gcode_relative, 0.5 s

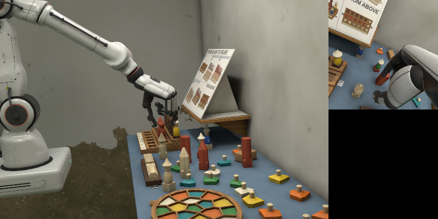R 546 55 155, 3 15 -99, 99 -16 1, 27, tips 21 33 176, 22 100 178, 9 61 105, -14 57 94, -30 56 84. Base. Camera 398 -1310 433, 11 98 -17, 99 -12 -8

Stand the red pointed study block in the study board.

G91 G1 X53.4 Y-57.0 Z0.5 A-4.3 B1.0 C13.2 S26.7
